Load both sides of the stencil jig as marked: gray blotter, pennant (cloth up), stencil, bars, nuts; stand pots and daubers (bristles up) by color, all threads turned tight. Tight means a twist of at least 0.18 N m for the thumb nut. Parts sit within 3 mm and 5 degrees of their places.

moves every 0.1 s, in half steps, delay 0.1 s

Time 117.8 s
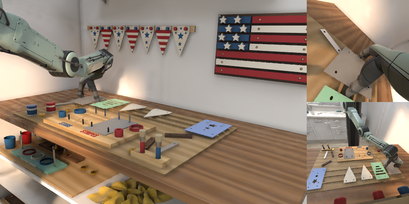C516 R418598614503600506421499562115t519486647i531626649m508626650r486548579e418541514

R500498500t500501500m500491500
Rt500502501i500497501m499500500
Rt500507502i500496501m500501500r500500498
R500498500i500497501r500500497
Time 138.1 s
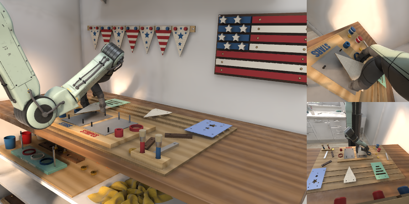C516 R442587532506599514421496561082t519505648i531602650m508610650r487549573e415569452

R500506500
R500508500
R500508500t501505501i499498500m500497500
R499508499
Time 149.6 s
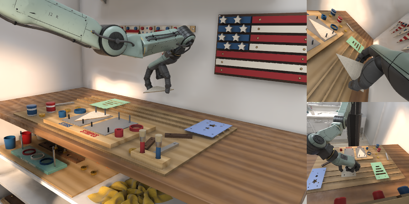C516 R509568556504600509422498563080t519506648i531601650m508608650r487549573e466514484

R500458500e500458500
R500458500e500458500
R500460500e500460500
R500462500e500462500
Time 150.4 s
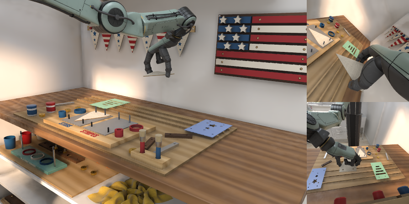C516 R509550556504600509422498563080t519506648i531601650m508608650r487549573e466495484

R500486500
hold
hold
hold
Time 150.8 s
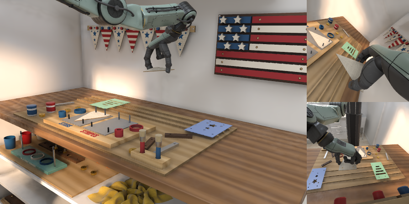C516 R509548556504600509422498563080t519506648i531601650m508608650r487549573e466493484

hold
R487508485501498499500
R474522469
R465534458
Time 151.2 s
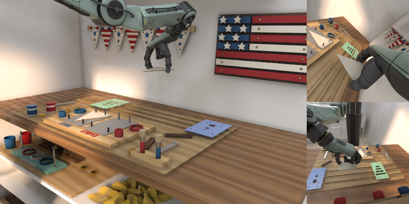C516 R508549554505599509422498562080t519506648i531601650m508608650r487549573e463501481

R461534454
R455540448501498499500
R451544444
R448548442501498501500
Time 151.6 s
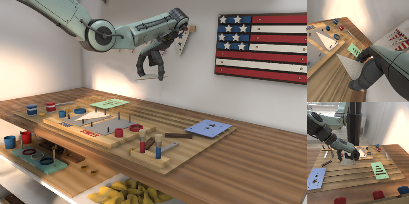C516 R499557544506599510421498562080t519506648i531601650m508608650r487549573e454521472

R448548439501498501500
R448550439500498500500
R445548439500498500500
R447548440501498499500
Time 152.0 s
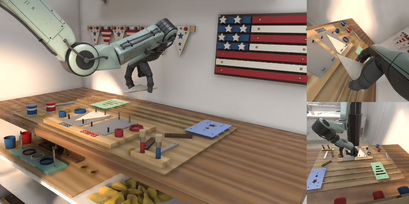C516 R487568530507599512420498561080t519506648i531601650m508608650r487549573e441536460

R448548439501498499500
R448548439500498500500
R448546442500498500500
R455542448500498500500
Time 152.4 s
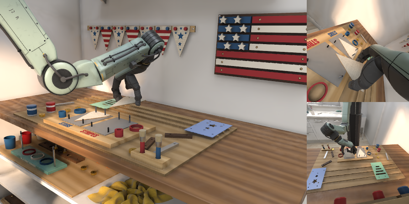C516 R476578517508599513420498560080t519506648i531601650m508608650r487549573e428546449

R464534460500498500500
R475524474
R490514487
R500508497
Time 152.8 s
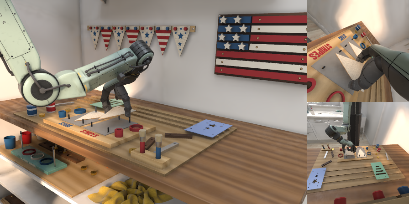C516 R469585509508599514419498559080t519506648i531601650m508608650r487549573e421550444

R500506500
hold
hold
R500500500
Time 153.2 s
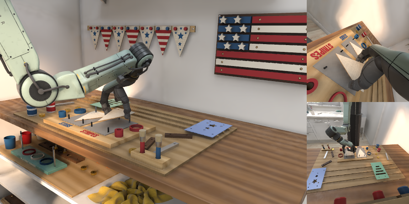C516 R469586509508599514419498559080t519506648i531601650m508608650r487549573e421550444

hold
hold
R501502501
R503506503
R503506503
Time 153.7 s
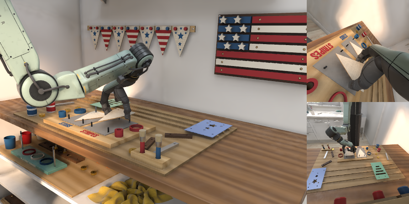C516 R469587509508599513419498559080t519506648i531601650m508608650r487549573e421550444

R501506501
R500506500
R499508499
R500508500
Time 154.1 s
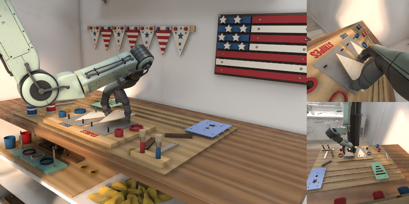C516 R469588509508599513419498559080t519506648i531601650m508608650r487549573e421550444

R500508500
hold
hold
hold
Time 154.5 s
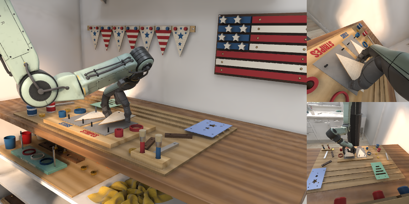C516 R469589509508599514419498559080t519506648i531601650m508608650r487549573e421550444

R500504500499500501500
R501510501497500503500
R501512501
R501512501499500501500
R500510500499500501500
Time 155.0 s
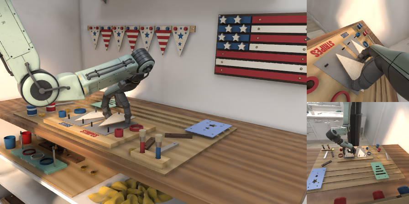C516 R469591509506599512419498559080t519506648i531601650m508608650r487549573e422549445

R500508500499500501500t499503500m500497500
Rt500501500m500499500
R501502501t500499500i500501500m500501500
hold
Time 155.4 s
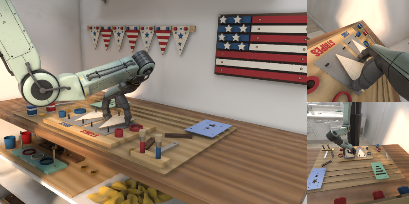C516 R469593510506599511419498559081t519505648i531601650m508609650r487549573e422549445

Rt500499500i500502500m500501500
Rt500498500m500501500
Rt500496500i500504500m500503500
Rt500492500i500510500m500506500r500500502
Rt500489500i500514500m500508500r500499504
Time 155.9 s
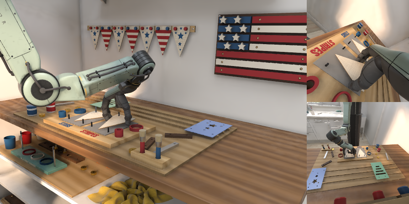C516 R469593510506599511419498559086t519503648i531605650m509611650r487549574e422549445

Rt500494500i500512500m500505500r500499505
Rt500499500i500505500m500501500
Rt500501500i500499500m500498500r500500502
hold
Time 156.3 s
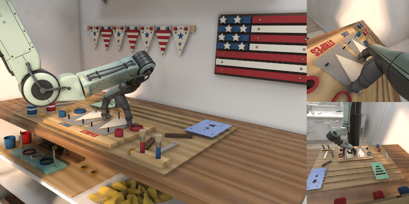C516 R469593510505599511419498559101t519496649i531616650m509616650r487548579e422549445

Rt500501500
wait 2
R492472520t500496500i500504500m500504500
R485444541t500493500i500503501m500507500
R481428557501500501500t500492499i500507500m500509500
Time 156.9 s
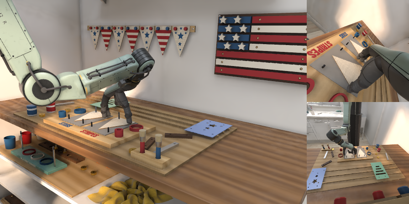C516 R468587514506599511419498559109t519492648i531619650m509620650r487548579e423548447

R477426567503500503500i500506499
R473444580504500501500
R468468591504500501500
R466486598504500501500
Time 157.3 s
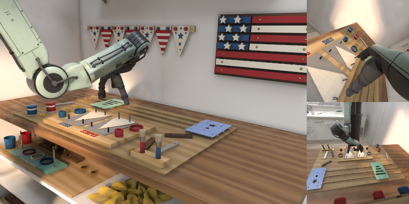C516 R462575531505599513419496559115t519487648i531625649m509625650r487548579e425545456

R466494601504500501500
R465500602506502503500
R465500602507502501500
R466500601
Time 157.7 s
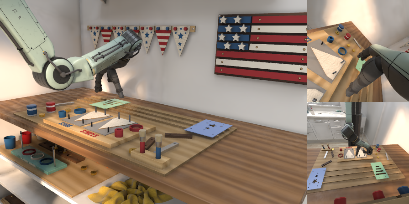C516 R454574554504599516420493559115t519487648i531625649m509625650r487548579e426541467

R466502601507500501500
R466502601507502501500
R466502601507502501500
R466502601
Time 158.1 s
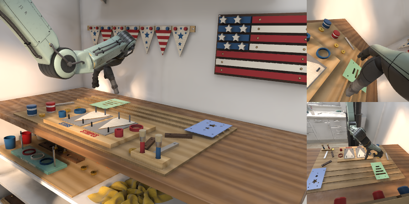C516 R446574576503598519420491560115t519487648i531625649m509625650r487548579e426533480

R466504601506500500500
R469512590506502500500
R473522580506502500500
R477526570506500500500
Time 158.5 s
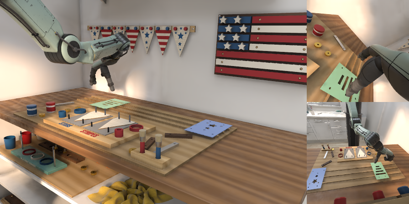C516 R439576596502598521421489560115t519487648i531625649m509625650r487548579e426522494

R481524557506500500500
R488522544
R495514526
hold
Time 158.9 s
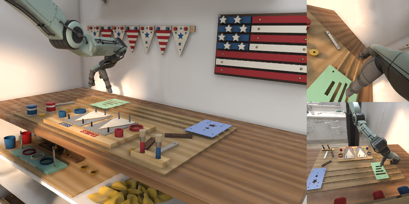C516 R435580607502597523421488560115t519487648i531625649m509625650r487548579e426512502

R501502499503500500500
hold
R501500499
hold
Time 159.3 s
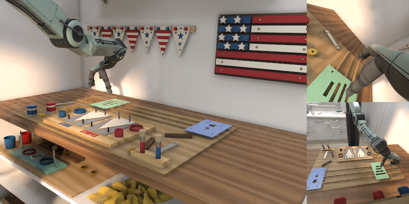C516 R435580606502597524421487559115t519487648i531625649m509625650r487548579e426512502

R500510500e499512499
R500526500e499528499
R501538499e499540499
R500538500e499538499
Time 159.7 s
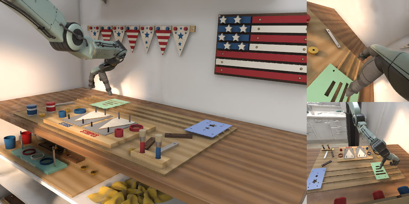C516 R435586606502597524421487559115t519487648i531625649m509625650r487548579e426518502

R500528500e499528499
hold
hold
hold
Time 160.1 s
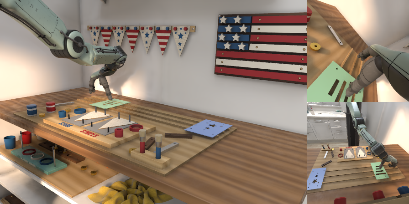C516 R435589606502597524421487559115t519487648i531625649m509625650r487548579e426521502

hold
R500502500
R500514500500502500500
R500524500
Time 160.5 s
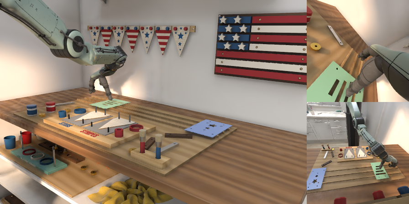C516 R435590606502597524421487560115t519487648i531625649m509625650r487548579e426521502

R500524500
R500518500
R497510494
R491508486
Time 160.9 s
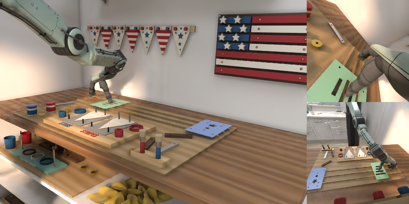C516 R435594606503597524421487560115t518487647i531625649m509625650r487548579e426520502

R487506485t502500500
R486506483
R486506483499500501500t504501501
R488504483t505502501
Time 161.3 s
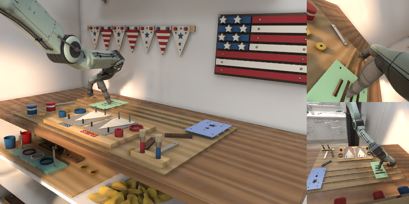C516 R433594603503597523421488560115t517485647i531625649m509625650r487548579e424527498

R493498490
R498490493t504502501
R514488488493502499500
R531488477486502497500t499500500
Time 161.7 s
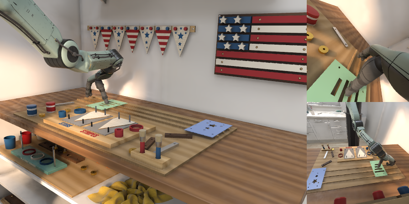C516 R433593601504598521421490561115t522488648i531625649m509625650r487548579e423529496

R542494471482502496500
R546502469479504496500t498499500
R541506472480502495500
R534508477484502496500
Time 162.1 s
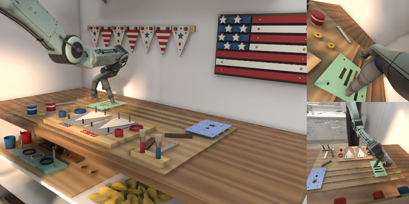C516 R442593594507600507422501563115t520487648i531625649m509625650r487548579e427525498

R518504487490502499500
R506500494496500499500
hold
hold
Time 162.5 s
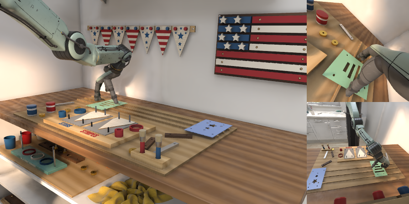C516 R445593592508600503423505563115t520487648i531625649m509625650r487548579e429523499

R500510500
R500518500
R500518500
R501512499
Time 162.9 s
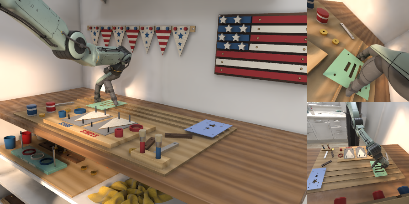C516 R445596592508600502423505563115t520487648i531625649m509625650r487548579e429522500

R503506497
R504502496
R504504496503500503500
R504506499504500504500
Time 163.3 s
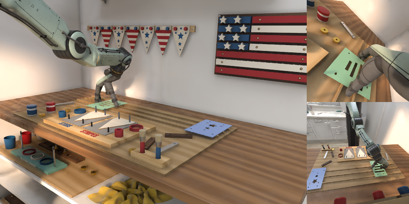C516 R446597591507600503422504563115t520487648i531625649m509625650r487548579e430522499

R501508499506500506500
R501508499506498506500
hold
R500504500
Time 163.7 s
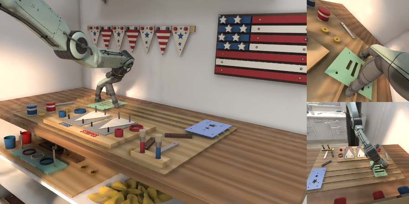C516 R446598591504600507422499562115t520486647i531626649m508626650r487548579e431522499

Rm500500499
hold
Rt500503501i500497501m500499500
R500500500m500495501
R500498500m500494501
R500498500m500499500
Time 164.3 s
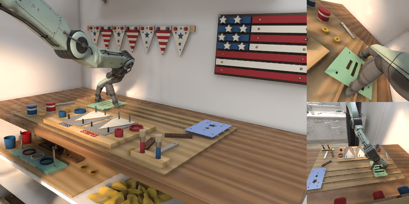C516 R446598591504600507422499562115t520486647i531625649m508624650r487548579e431522499

Rt500506502i500496501m500499500r500500499
Ri500497501r500500497
R500498500r500500496
hold
Rr500501497
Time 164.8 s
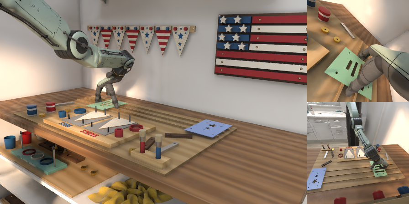C516 R446598591504600507422499562115t520487648i531625649m508624650r487548576e431522499

hold
R500498500
hold
hold
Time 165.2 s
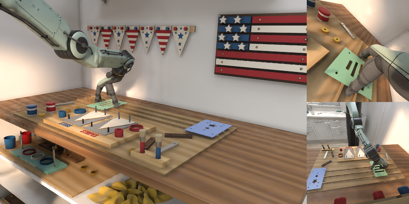C516 R446598591504600507422499562115t520487648i531625649m508624650r487549574e431522499

R500498500
R500496500
R499492499
R499490499
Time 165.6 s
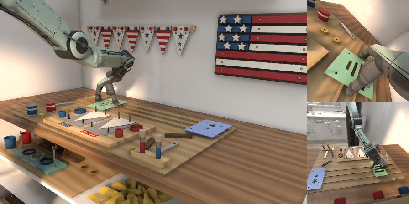C516 R446597591504600507422499562115t520487648i531625649m508624650r487549574e431523498

R500482500
R500474500
R500468500
R501470499
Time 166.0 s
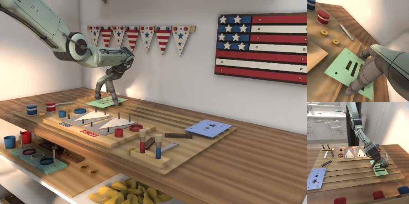C516 R446593591504600507422499562115t520487648i531625649m508624650r487549574e430524497

R501480499
hold
hold
hold
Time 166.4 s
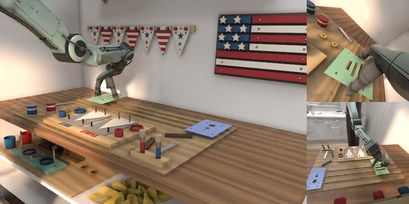C516 R446589591504600507422499562115t520487648i531625649m508624650r487549574e430525497

hold
R500490500e501488501
R500472500e500472500
R500458500e500460500
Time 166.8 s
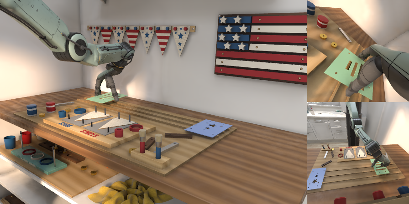C516 R446587591504600507422499562115t520487648i531625649m508624650r487549574e430522497

R499456499e500458500
R499462499e500458500
R500474500e500470500
hold
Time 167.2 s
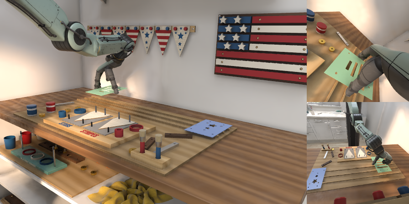C516 R446578591504600507422499562115t520487648i531625649m508624650r487549574e430513497

hold
R505502474
R510504449
R514506425
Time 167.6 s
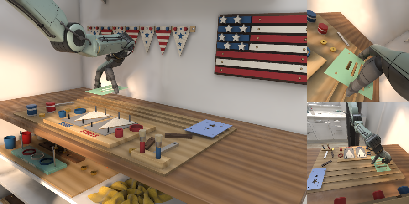C516 R447579586504600507422499562115t520487648i531625649m508624650r487549574e429519492

R517504413
R518506403501500499500
R519506402
R519506399
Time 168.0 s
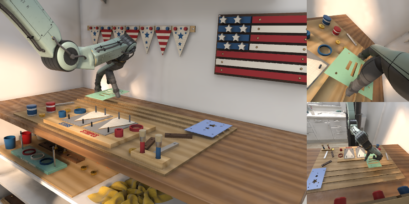C516 R451580566505600508422499563115t520487648i531625649m508624650r487549574e426533476

R519506399
R519506399500500500500
R519506399
R519506399499500499500
